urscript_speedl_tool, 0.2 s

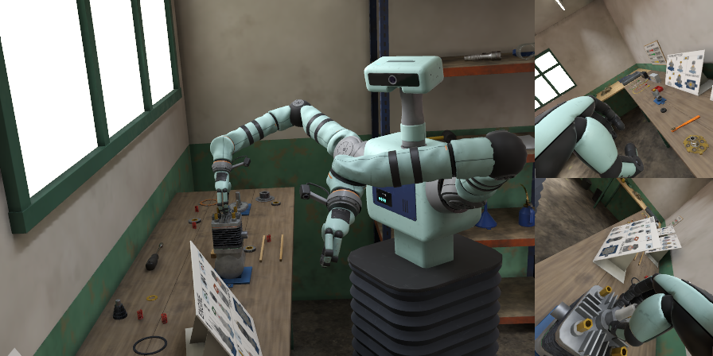R -179 643 1887, -1 100 0, -14 0 -99, 13, tips 12 27 103, 20 54 105, 5 52 104. L 69 473 1021, -31 91 -28, 0 30 95, 13, tips 14 -21 91, 14 -57 91, 6 -36 62. Base. Camera 886, -2 28 96, 100 7 0

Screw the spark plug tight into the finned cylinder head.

speedl(in_tool([0.000, 0.000, 0.000, 0.02, -0.04, -0.20]), a=5) # right
rq_move(255) # right
set_thumb([-0.023, -0.066, 0.020]) # right
set_index([0.005, 0.040, 0.010]) # right
set_middle([-0.001, 0.030, 0.010]) # right
speedl(in_tool([0.000, 0.000, 0.000, 0.00, 0.00, 0.00]), a=5) # left
rq_move(214) # left
set_thumb([0.000, 0.000, 0.000]) # left
set_index([0.000, 0.000, 0.000]) # left
set_middle([0.000, 0.000, 0.000]) # left
set_base([0.000, 0.000, 0.00])
